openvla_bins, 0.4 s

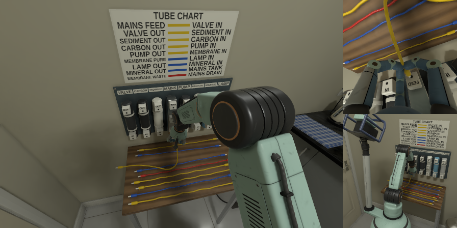R 34 162 769, -5 60 80, -74 -56 37, 0, tips 0 0 131, 10 11 131, -8 5 131. Base. Head -8 36. Camera 1547, 0 -81 -59

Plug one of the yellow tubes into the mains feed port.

126 125 137 119 125 123 57 128 128 128 128 128 128 128 128 128 128 128 128 128 128
